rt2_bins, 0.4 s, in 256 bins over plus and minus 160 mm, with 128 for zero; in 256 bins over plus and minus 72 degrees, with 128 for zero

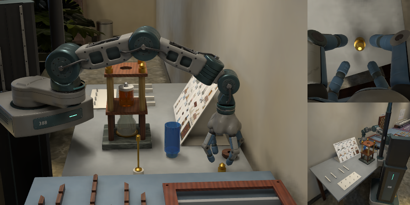R 552 456 785, -1 -1 -100, 98 -20 -1, 62, tips 0 -41 157, 40 0 157, 0 40 157, -40 0 157. Base. Camera 1445 -501 1459, -75 56 -35, 60 80 0

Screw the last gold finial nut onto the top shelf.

0 129 128 127 128 128 128 156 128 128 128 128 128 128 128 128 128 128 128 128 128 128 128
